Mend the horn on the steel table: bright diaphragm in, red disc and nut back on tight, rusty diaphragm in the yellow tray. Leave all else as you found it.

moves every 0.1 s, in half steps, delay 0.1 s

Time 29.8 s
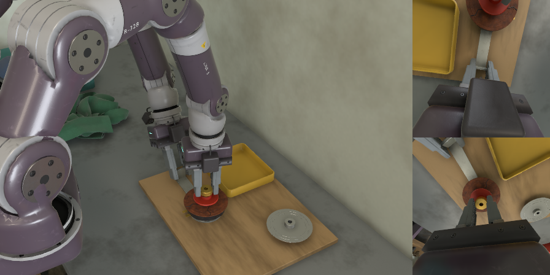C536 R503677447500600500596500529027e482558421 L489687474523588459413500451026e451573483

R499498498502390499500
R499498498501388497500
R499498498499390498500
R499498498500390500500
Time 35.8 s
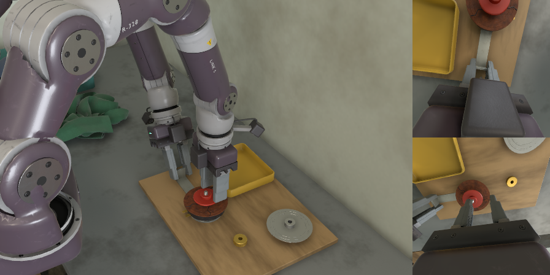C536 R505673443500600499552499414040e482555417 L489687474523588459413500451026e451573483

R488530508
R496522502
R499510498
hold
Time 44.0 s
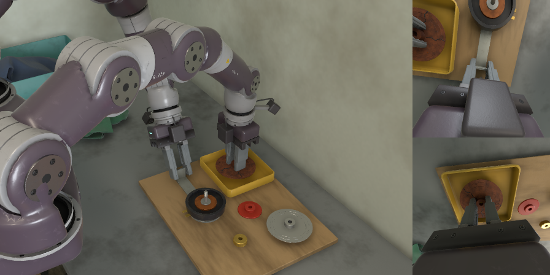C536 R521686479500600500557500418021e488588434 L489687474523588459413500451026e451573483

R499512498
R499506498
hold
hold
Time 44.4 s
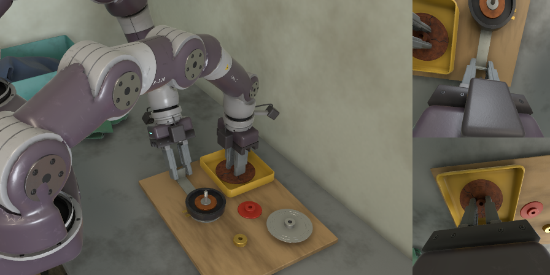C536 R521689479500600499557499418021e488591434 L489687474523588459413500451026e451573483

hold
R499498498500500500517
hold
hold
hold
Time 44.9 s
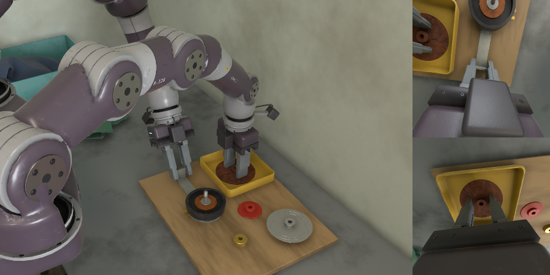C536 R521689479500600499557499418038e488591434 L489687474523588459413500451026e451573483

R499494498
R499486498
R498478496
R498470496
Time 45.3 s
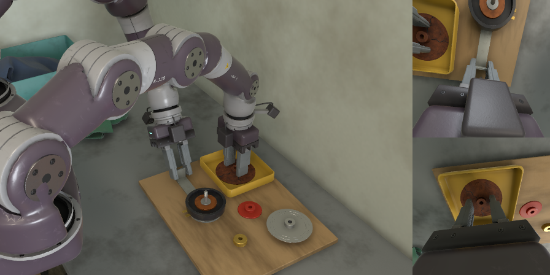C536 R521688479500600499557499418038e488590434 L489687474523588459413500451026e451573483

R505464488
R516460469
R528464445501508502500
R540474425500520500500
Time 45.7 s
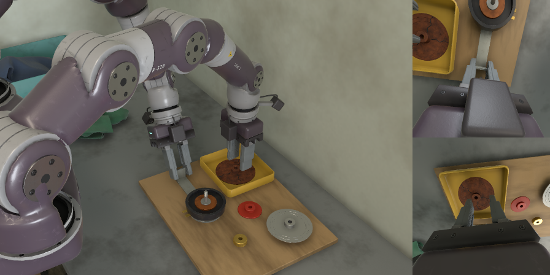C536 R524679473500600500555500416038e490579430 L489687474523588459413500451026e451573483

R547484413500526500500
R551490406498528501500
R553494405498526501500
R553498405499526498500
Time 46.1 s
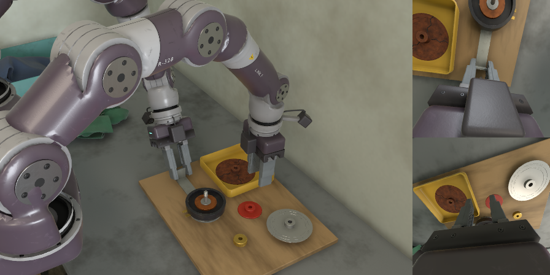C536 R534677456500600500539500408038e495574422 L489687474523588459413500451026e451573483

R551500406499526498500
R547504413498526501500
R539510431498518501500
R524516454
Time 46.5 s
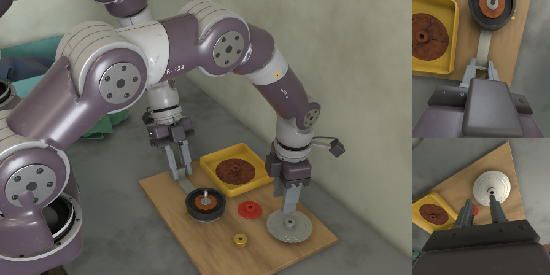C536 R544678437499600500521500402038e502571411 L489687474523588459413500451026e451573483

R511516474499502498500
R503512489
R501506497
R498502501
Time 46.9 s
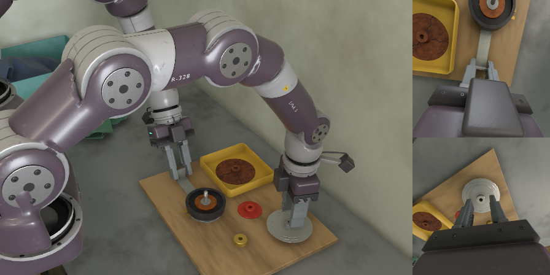C536 R547681433500600500520500402038e505574408 L489687474523588459413500451026e451573483

R497500499
hold
hold
hold
R497510499
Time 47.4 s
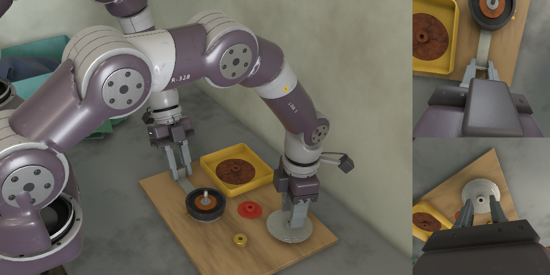C536 R547682433500600500520500402038e505574408 L489687474523588459413500451026e451573483

R495522498
R495522498
R497516499
R499510498
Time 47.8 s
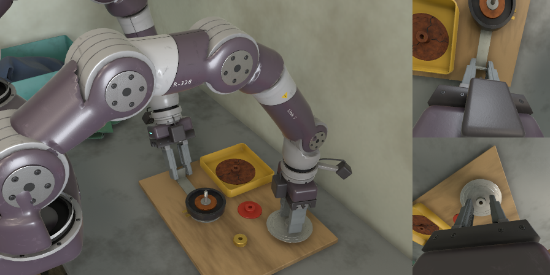C536 R546686433500600500520500402038e506577409 L489687474523588459413500451026e451573483

hold
hold
R497498499500500500462
hold
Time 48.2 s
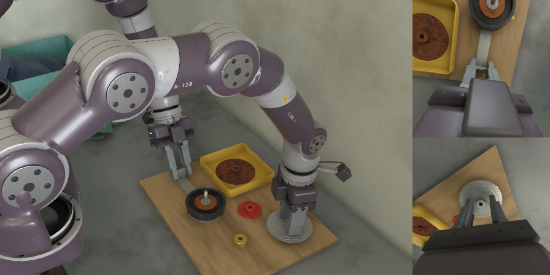C536 R546687433500600500520500402038e506578409 L489687474523588459413500451026e451573483

hold
hold
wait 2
R494478501
R484456504500498500500
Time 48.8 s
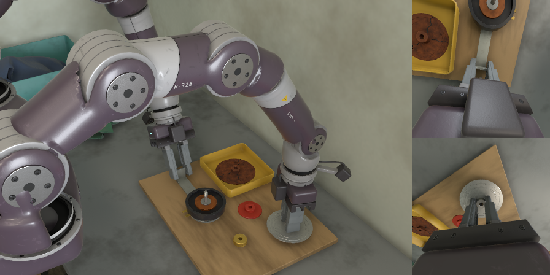C536 R546687433500600500520500402020e506578409 L489687474523588459413500451026e451573483

R456446511500492500500
R430448521500486500500
R411458528500478500500
R401470531499474503500
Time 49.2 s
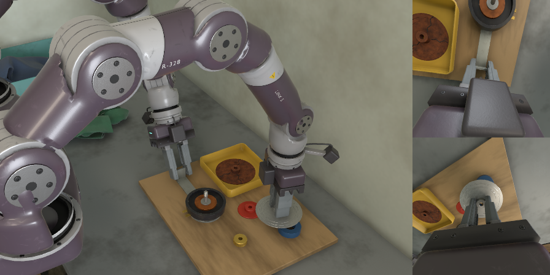C536 R538677435501600500525500403020e500566410 L489687474523588459413500451026e451573483

R397478531499472503500
R397484531501472502500
R403490530501474502500
R414498526501478502500
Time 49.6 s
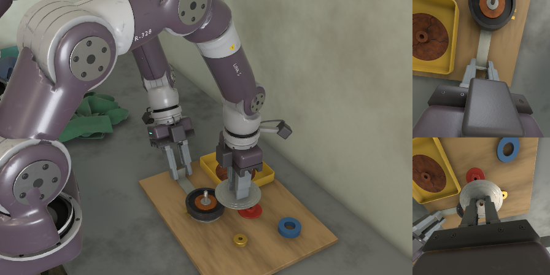C536 R516672442501600500544500410020e488557415 L489687474523588459413500451026e451573483

R441508517501486502500
R466516508
R484514504
R496508500500500500500
